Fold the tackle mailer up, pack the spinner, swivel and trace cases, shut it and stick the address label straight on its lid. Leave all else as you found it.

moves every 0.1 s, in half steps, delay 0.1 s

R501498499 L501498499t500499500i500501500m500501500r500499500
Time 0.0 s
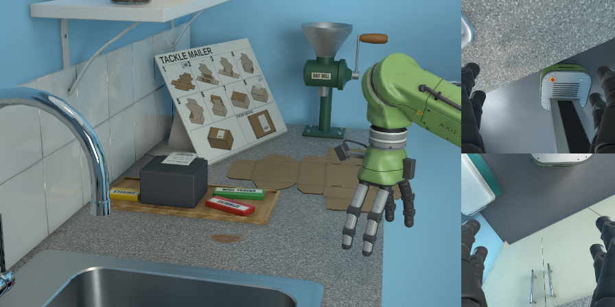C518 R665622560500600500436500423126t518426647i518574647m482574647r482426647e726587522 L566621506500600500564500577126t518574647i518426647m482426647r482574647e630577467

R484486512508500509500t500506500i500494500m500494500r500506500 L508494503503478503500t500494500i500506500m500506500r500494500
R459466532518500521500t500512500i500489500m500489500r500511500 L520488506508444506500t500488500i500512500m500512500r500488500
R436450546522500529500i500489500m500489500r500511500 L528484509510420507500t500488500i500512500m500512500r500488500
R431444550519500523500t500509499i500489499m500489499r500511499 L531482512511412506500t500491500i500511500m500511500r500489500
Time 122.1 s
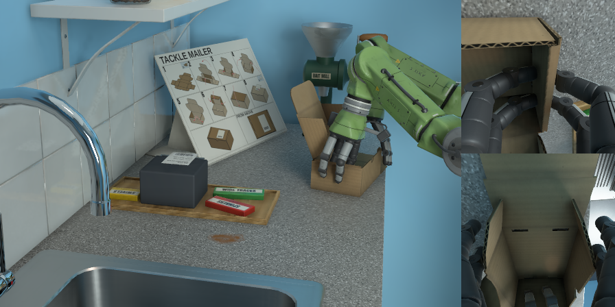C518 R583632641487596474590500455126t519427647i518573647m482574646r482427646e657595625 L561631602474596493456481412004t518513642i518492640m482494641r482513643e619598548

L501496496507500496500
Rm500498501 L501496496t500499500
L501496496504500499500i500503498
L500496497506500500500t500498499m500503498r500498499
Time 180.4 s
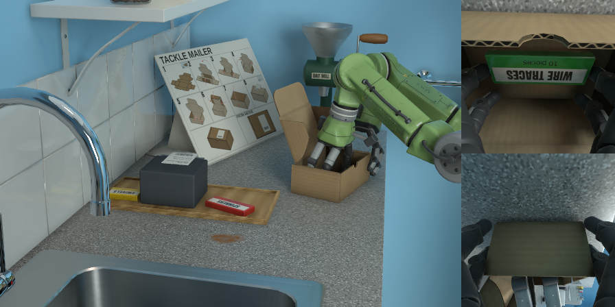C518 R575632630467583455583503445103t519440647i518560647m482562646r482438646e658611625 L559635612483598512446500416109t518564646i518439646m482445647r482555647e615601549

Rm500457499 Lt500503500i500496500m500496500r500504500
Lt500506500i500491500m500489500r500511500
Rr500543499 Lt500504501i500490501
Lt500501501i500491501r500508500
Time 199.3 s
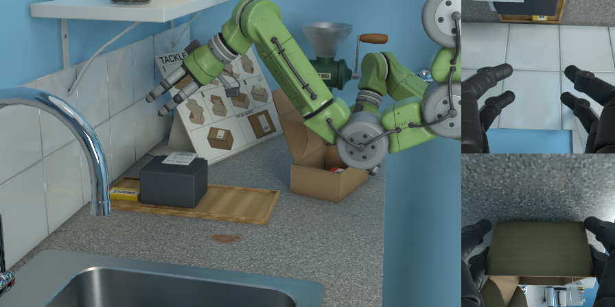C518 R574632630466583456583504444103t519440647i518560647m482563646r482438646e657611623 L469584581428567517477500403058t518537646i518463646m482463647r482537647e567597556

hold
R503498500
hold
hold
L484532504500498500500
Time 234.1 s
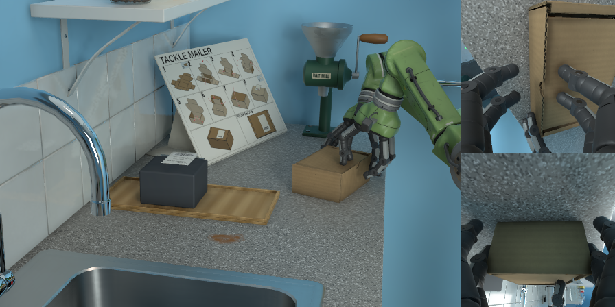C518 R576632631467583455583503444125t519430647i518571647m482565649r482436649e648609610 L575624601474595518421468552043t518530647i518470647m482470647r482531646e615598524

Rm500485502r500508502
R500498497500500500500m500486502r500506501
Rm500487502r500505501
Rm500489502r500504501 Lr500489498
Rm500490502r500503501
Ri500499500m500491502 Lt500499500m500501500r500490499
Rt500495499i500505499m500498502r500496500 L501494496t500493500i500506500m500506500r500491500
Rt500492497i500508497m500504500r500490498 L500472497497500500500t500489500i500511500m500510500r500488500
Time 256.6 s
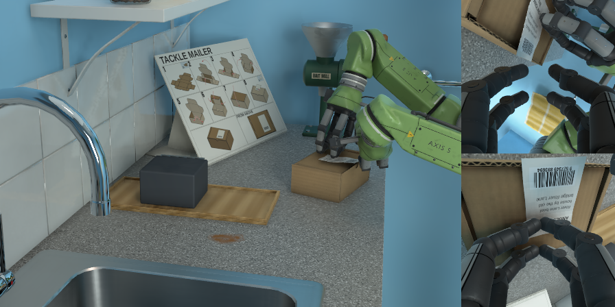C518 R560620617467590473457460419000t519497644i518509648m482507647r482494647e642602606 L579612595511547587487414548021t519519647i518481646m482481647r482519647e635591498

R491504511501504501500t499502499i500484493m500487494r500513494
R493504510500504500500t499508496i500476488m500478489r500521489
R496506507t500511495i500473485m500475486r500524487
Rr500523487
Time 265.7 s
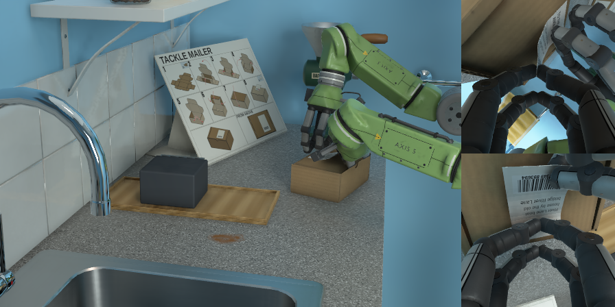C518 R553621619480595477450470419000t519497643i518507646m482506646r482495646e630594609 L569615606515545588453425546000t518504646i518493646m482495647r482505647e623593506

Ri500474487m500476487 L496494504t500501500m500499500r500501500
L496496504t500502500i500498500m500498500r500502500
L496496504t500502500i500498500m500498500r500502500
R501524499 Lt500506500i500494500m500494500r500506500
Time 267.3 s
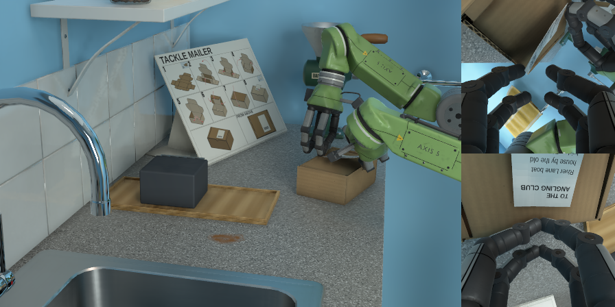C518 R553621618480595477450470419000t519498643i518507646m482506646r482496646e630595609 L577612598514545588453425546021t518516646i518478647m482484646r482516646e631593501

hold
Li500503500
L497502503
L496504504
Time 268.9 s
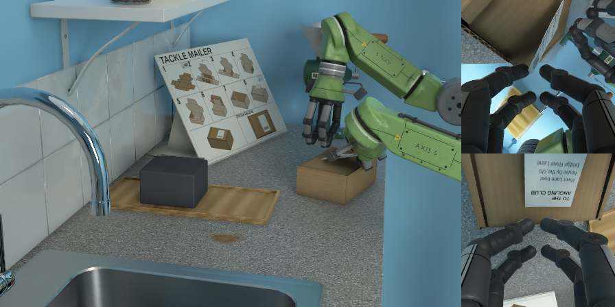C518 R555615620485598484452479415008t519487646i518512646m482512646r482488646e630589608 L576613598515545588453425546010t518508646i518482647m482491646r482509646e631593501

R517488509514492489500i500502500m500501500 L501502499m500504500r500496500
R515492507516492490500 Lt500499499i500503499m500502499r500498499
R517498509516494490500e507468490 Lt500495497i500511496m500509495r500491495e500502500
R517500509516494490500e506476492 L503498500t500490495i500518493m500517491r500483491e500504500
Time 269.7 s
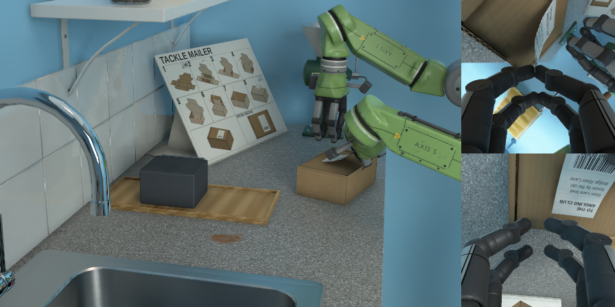C518 R561613624499600500458500409013t518485647i518515647m482515647r482485647e631578606 L575611599515545588453425546000t518501644i518490644m482495646r482506645e631593501

L481500518
L486510514
L493518507
L500520500
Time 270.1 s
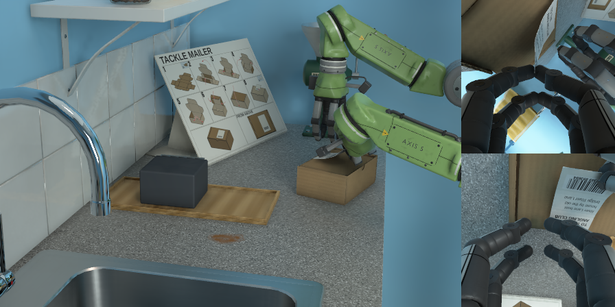C518 R561613624499600500458500409013t518485647i518515647m482515647r482485647e631578606 L571612602515545588453425546000t518501644i518490644m482495646r482506645e626592504

L503514497
hold
hold
hold
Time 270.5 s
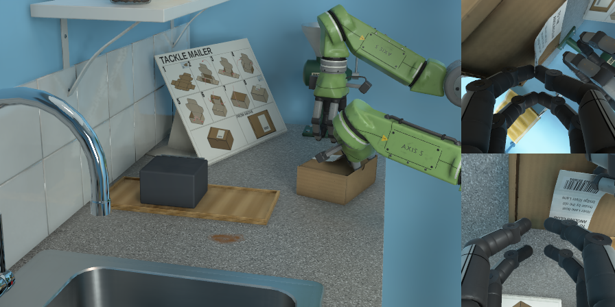C518 R561613624499600500458500409013t518485647i518515647m482515647r482485647e631578606 L571615602515545588453425546000t518501644i518490644m482495646r482506645e626593504

L503500500500502500500
R500500494
R490506476
R479514459
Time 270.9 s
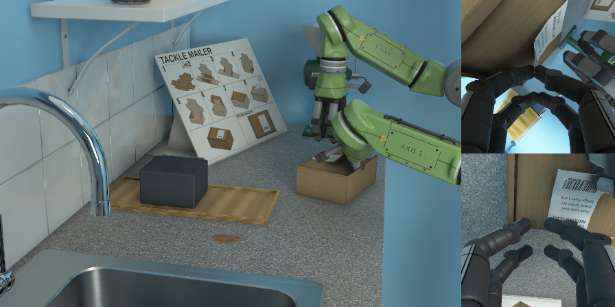C518 R560614623499600500458500409013t518485647i518515647m482515647r482485647e631578606 L571615602515545588453425546000t518501644i518490644m482495646r482506645e626593504

R478522454
R482526462
R490526476
R496522487
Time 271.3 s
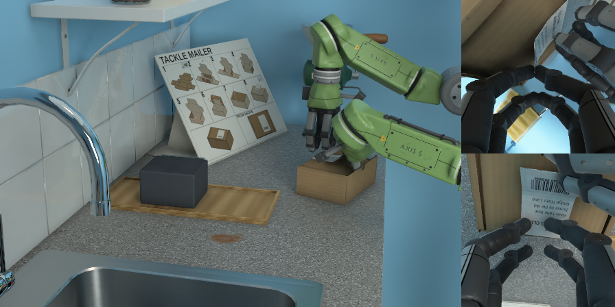C518 R556618615499600501458500409013t518485647i518515647m482515647r482485647e628581604 L571615602515545588453425546000t518501644i518490644m482495646r482506645e626593504

R501520496
R501518499
R503524500500500500500
R501526499
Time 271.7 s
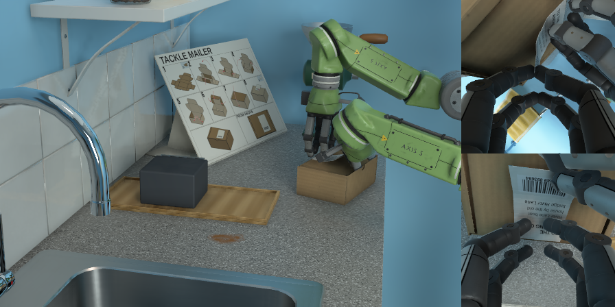C518 R555620614498600501458500409011t519486646i518513646m482515647r482485647e628584603 L572615602515545588453425546000t518501644i518490644m482495646r482506645e626593504

R501526499i500502501 L499500501
hold
Rt500501500i500498499m500496498r500505498
Rt500504499i500492498m500490497r500510496
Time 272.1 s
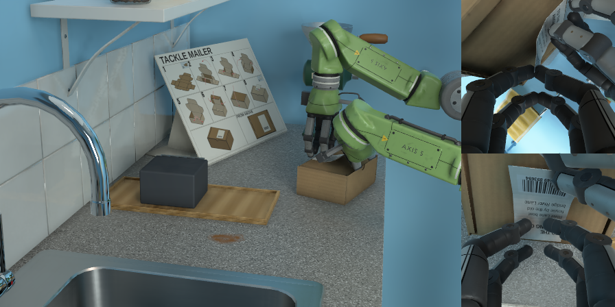C518 R555620614498600501458501409011t518486645i518514646m482515646r482485647e627584603 L572615602515545588453425546000t518501644i518490644m482495646r482506645e625593504

Rt500508497i500486495m500485494r500516493 Lt500492496i500512495m500516492r500484492
Rt500512496i500483493m500483492r500517492 L497496503t500497499i500504499m500506498r500494498
L497494503t500501500i500499500m500499500r500501500
Rt500505500i500494498m500491496r500509496 L496494501t500501500i500499500m500499500r500501500
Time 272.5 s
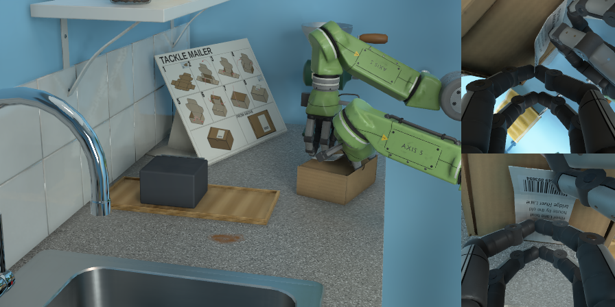C518 R555621614499600501458501409000t518492642i518503642m482506643r482495643e628584603 L572614602515545588453425546000t518502645i518490644m482495646r482506646e625593504

Rt500502501i500497500m500494498r500505498 L496496501t500502500i500498500m500498500r500502500
Rt500500502i500500501m500497499r500503499 L496496501t500503500i500497500r500502500
Rt500498502i500502501m500499500r500500501 L497496503t500507501i500494501m500494500r500505500
R504518499t500497503i500504502m500501501r500498501 Lt500508501i500491502m500494500r500505500
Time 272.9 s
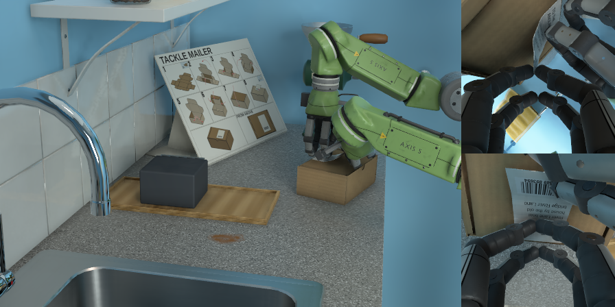C518 R555621614498600501458500409000t518492642i518504642m482506644r482494644e628585603 L571613603515545588453425546001t518504645i518487644m482492646r482509646e625593505

Rt500496503i500505503m500503501r500497501 L503498497t500508501i500490502m500494500
Ri500506503m500503501r500496501 L522498476t500505501i500490502r500503500
Rt500495503i500507503m500504501 L539496457t500503501
Rt500494504r500497501 L536496462500500500500i500493501
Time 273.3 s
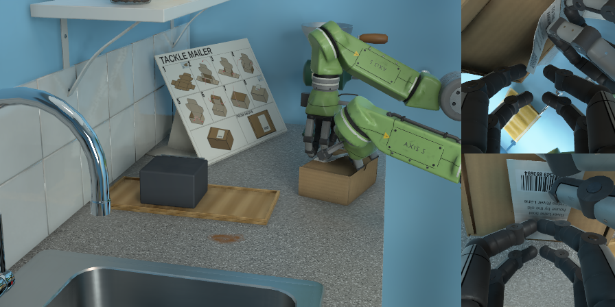C518 R555621614499600500458500409000t519493642i518506643m482509645r482491645e628584603 L573613600515545588453425546018t518513646i518479647m482486646r482513646e627593504

R503518503i500506504m500503501 Li500496500
Rt500493504 Li500503500r500501501
Rr500499500 Li500507499
Rt500493504r500499500 Li500508499
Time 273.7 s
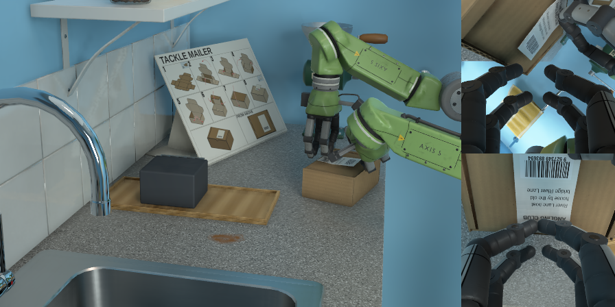C518 R555621613498600501458500409000t518493642i518507643m482512646r482489646e628585603 L577612596515545588453425546021t518514647i518477647m482486646r482515647e632591500

Li500507499
R504510501t500492504i500507503m500501500r500498500 L497496497501502510500t500507500i500498500m500493500r500506500e504514499
R506492500t500490504i500509504m500504500r500496501 L492490491507506530500t500509500i500495500m500491500r500508499
R509480497t500488504i500511504m500506501r500494501e511474497 L483484486509512541500t500506500i500497500m500494500r500505499e507524502
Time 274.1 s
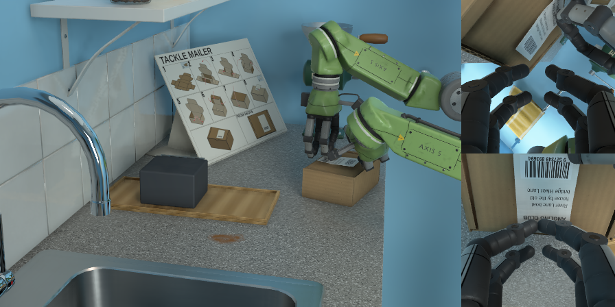C518 R555621613498600501458500409000t518492643i518508643m482513646r482487646e628585603 L576612596514545588457422546020t518517647i518481646m482483646r482517647e632592500

R510476493501504501500i500510503m500506501r500494501e511472497 L479480481509518541500t500507500i500494500m500492500r500508500
R516482488501508501500i500505501e514486495 L469476477511524534500t500506500i500494500m500493500r500507500
R521488482501514501500i500503500m500502500 L457472472512532524500t500506500
R521496482501516501500 L438466468515538519500
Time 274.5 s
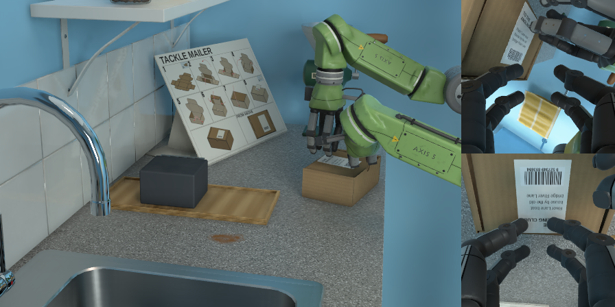C518 R557617612498600501455500411021t518481647i518518647m482518647r482481647e630581602 L571607592515541590486411543036t518526647i518474647m482474646r482525646e631596502

R523506483500512500500 L427464465517540514500
R519516488500506500500 L438470471514532512500
R511522492 L468484484
R507522496 L496496496501504501500
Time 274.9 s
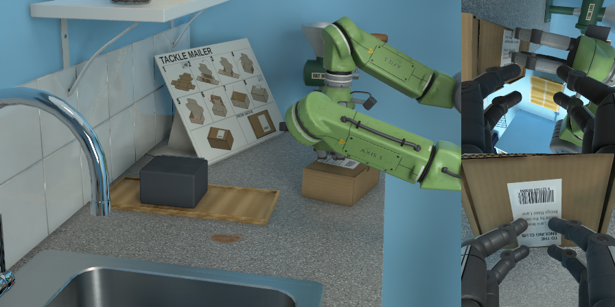C518 R561619609498600502448500414022t518481647i518519647m482519647r482481647e634583601 L558601586533534588505406534040t518528647i518472647m482472646r482528646e612594510

R507518499
R507516499
R506516500
hold
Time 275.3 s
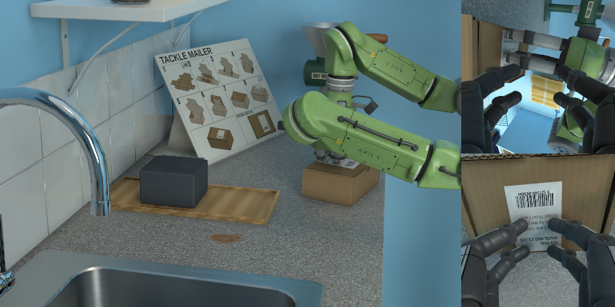C518 R561620608496600502448500414021t518482646i518519646m482518646r482481646e635585601 L558601585533534588505406534040t518528647i518472647m482472646r482528646e610594511

Rm500501501
hold
Rt501499501m500502501
Rr500499501
L503498500
hold
Rt500498500i500501501 L503498500
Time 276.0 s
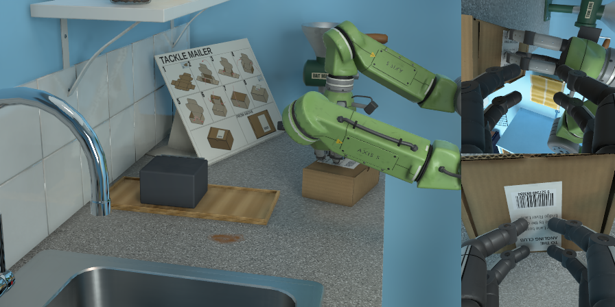C518 R561620608497600502448500414021t519482646i518519646m482518646r482481646e635585601 L558601585533534588505406534040t518528647i518472647m482472646r482528646e610594511

hold
Rr500498501
R506514500t500498501m500503501
R509498497
R514482495
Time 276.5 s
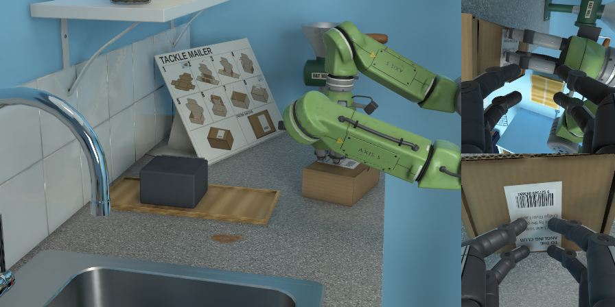C518 R561620608496600502448500415022t519481646i518519646m482518646r482481646e635585601 L558601585533534588505406534040t518528647i518472647m482472646r482528646e611594511

R526480486
R534488481t500501500m500499500r500501500
R530508482i500499500
R520522489
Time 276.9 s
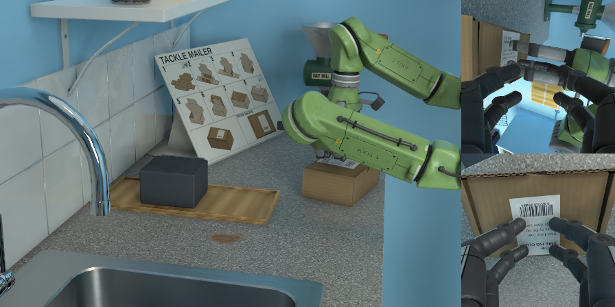C518 R566618606497600502448500414024t519479647i518520647m482521647r482480647e639583600 L558601586533534588505406535040t518528647i518472647m482472646r482528646e611594511

R509526497
R503520500
R501516501
R501514501
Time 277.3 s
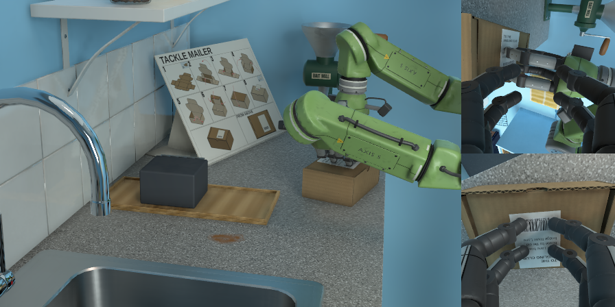C518 R568620605497600502448500414022t519480647i518519647m482519647r482481647e641586599 L559600585533534588505406534040t518528647i518472647m482472646r482528646e611594511

R501502501t500501500
R501488501t500504500i500497500m500497500r500503500
R500484500t500506500i500494500m500495500r500505500
Rt500506500m500494500r500506500
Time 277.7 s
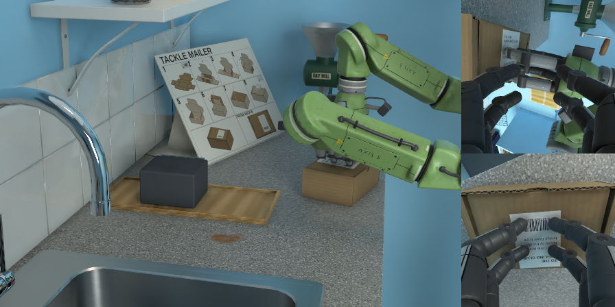C518 R568620605498600502448500414021t519481647i518519647m482519647r482481647e641585599 L558601585533534588505406535040t518528647i518472647m482472646r482528646e611594511

R504496499t500506500i500494500m500495500r500506500
Rt500506500i500494500m500495500r500506500
R503498500t500506500i500494500m500494500r500506500
Rt500506500i500494500m500495500r500506500
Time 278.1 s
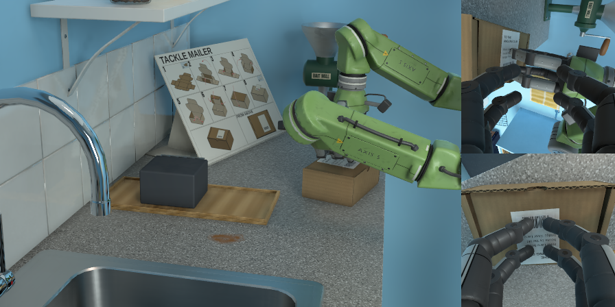C518 R568619605498600502448500414007t519489647i518512647m482513647r482488647e641584599 L558601585533534588505406534040t518528647i518472647m482472646r482528646e611594511

Rt500505500i500494500m500494500r500506500
Rm500494500
Rt500507497i500490496m500490496r500509496
Rt500505498i500494497m500495498r500505498
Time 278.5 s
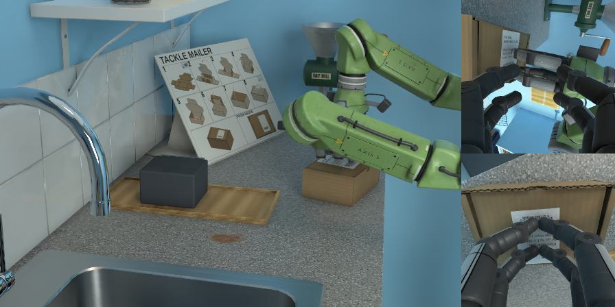C518 R568619605498600502448500414000t519494648i518507648m482507647r482493647e641584600 L558601586533534588505406535040t518528647i518472647m482472646r482528646e611594511

R503498500t500504498
Rt500504498i500494497m500496498r500505498
R501500499i500493497m500495498r500506498
R501504499
R501510499
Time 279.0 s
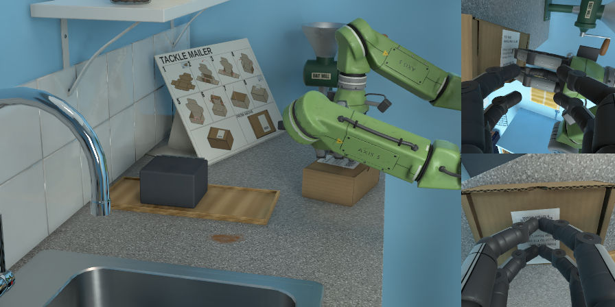C518 R568619605498600502448500414000t519495647i518507647m482507647r482494647e641584600 L558601585533534588505406535040t518528647i518472647m482472646r482528646e611594511

R503516500r500506497
R503518500
R503516500
R503516500t500507497i500490496m500491496r500509496
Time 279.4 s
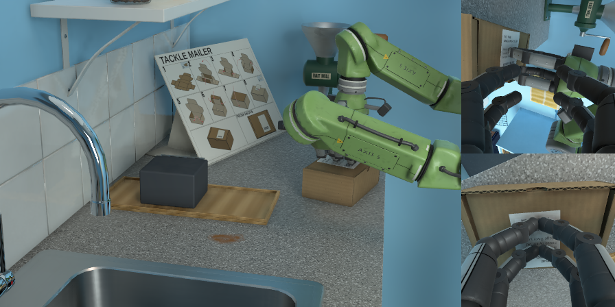C518 R568620605497600502448500414000t519494647i518507647m482506647r482494647e641586599 L559601585533534588505406534040t518528647i518472647m482472646r482528646e611594511

Rt500513494i500481491m500483491r500518491
R501516501t500517491i500475487m500477487r500524487
Rt500517491i500475486m500477487
R501512501i500476487m500478488
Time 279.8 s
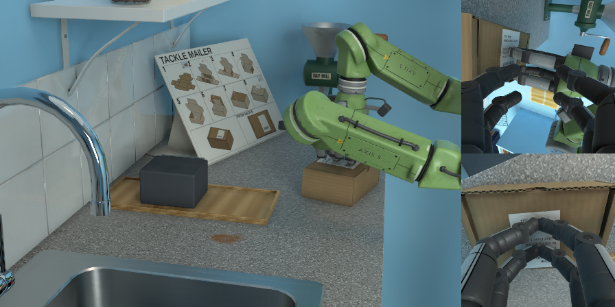C518 R568621605497600502448500414000t519496646i518506646m482506646r482495646e641586600 L559601585533534588505406534040t518528647i518472647m482472646r482528646e611594511

R501494501t500507495i500486492m500488493r500512493
R500476506t500490500i500506499m500507499r500492499
R500462520500496506500t500479500i500521500m500521500r500478500
R504460533503494511500t500478501i500523501m500522501r500477501
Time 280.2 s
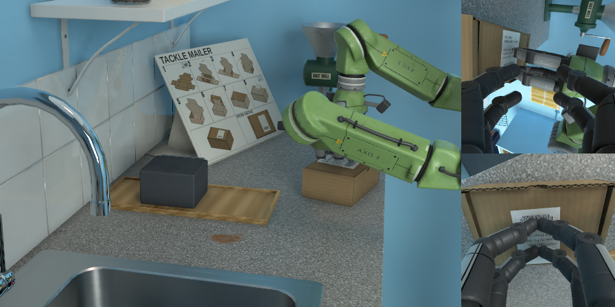C518 R567618606497600502448500414000t519491646i518507645m482508645r482493645e641584600 L558601586533534588505406535040t518528647i518472647m482472646r482528646e611594511

R508466545504490516500e513512507 Le500498500
R509468555504488518500
R510474565504486521500i500503500r500497500
R510476574505486523500
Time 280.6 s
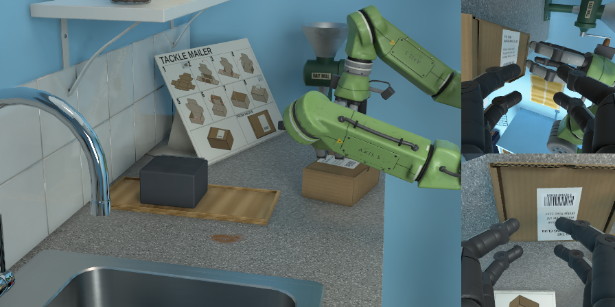C518 R568611615485599503455496411040t519472647i518528647m482528647r482472647e643585601 L558601585533534588505406534040t518528647i518472647m482472646r482528646e611594510

R511480584505484526500
R513482582505484526500
R511490554505490517500
R505496520504496507500
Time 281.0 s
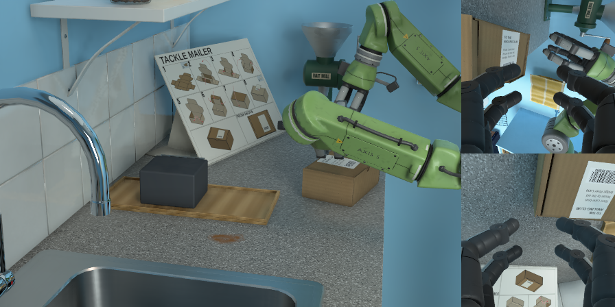C518 R570607632468595503466492406040t519471647i518528647m482528647r482472647e647591604 L558601586533534588505406535040t518528647i518472647m482472646r482528646e611594511

hold
hold
hold
hold
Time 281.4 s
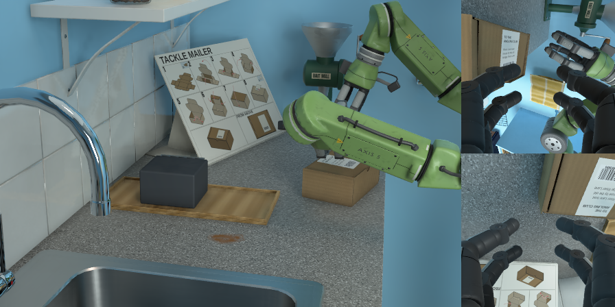C518 R570607633467594504467493406040t519471647i518528647m482528647r482472647e648592604 L558601585533534588505406535040t518528647i518472647m482472646r482528646e611594511

hold
R501500499
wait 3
R498482516506500509500e503498500 L486478503
R497466531510500516500 L472456505
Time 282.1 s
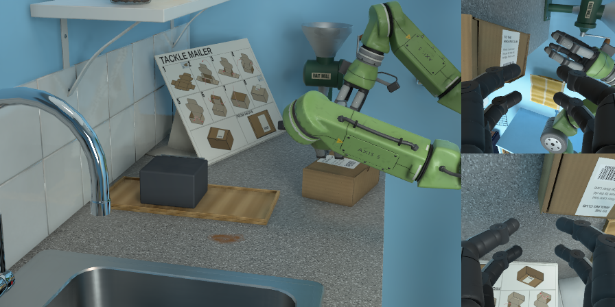C518 R570607633467594504467493406040t519471647i518528647m482528647r482472647e648592604 L558601586533534588505406535040t518528647i518472647m482472646r482528646e611594511

R494458540512500521500 L463442508
R494462537511500520500 L467448507
R497474523507500513500 L480466505
R500488508
